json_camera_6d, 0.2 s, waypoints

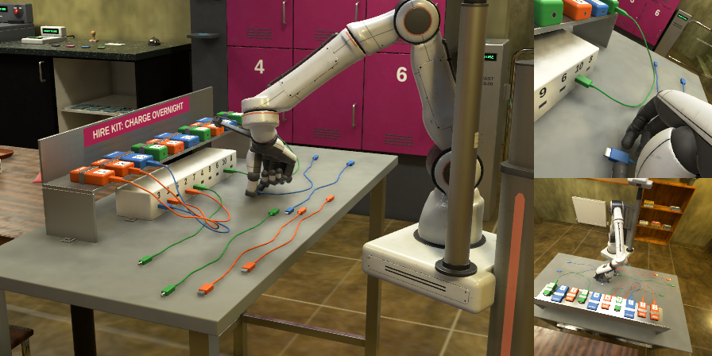R -25 44 1951, -17 92 34, 39 -26 88, 10, tips 24 44 155, 25 89 157, 9 61 105, -14 57 94, -30 56 83. Base. Camera 1401, 0 -96 -28
{"arm": {"position": [-0.025, 0.044, 1.951], "rotation": [-0.904, -0.282, 0.322, 0.395, -0.258, 0.882], "gripper": 0.010, "thumb": [0.024, 0.044, 0.155], "index": [0.025, 0.089, 0.157], "middle": [0.009, 0.061, 0.105], "ring": [-0.014, 0.057, 0.094], "little": [-0.030, 0.056, 0.083]}, "base": [0.000, 0.000, 0.000]}

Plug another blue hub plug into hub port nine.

{"arm": {"position": [-0.020, 0.027, 1.943], "rotation": [-0.904, -0.282, 0.322, 0.395, -0.257, 0.882], "gripper": 0.010, "thumb": [0.024, 0.044, 0.155], "index": [0.025, 0.089, 0.157], "middle": [0.008, 0.062, 0.105], "ring": [-0.014, 0.057, 0.093], "little": [-0.030, 0.056, 0.085]}, "base": [0.000, 0.001, 0.000]}
